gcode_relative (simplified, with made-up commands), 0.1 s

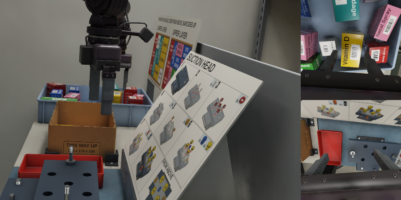R 408 -348 220, 0 0 -100, 0 -100 0, 110. L 601 262 132, 1 1 -100, 94 -34 0, 64. Base. Camera 227 -1131 409, 34 91 -22, 94 -33 9

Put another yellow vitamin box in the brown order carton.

T2 G91 G1 X0.7 Y-0.2 Z-3.9
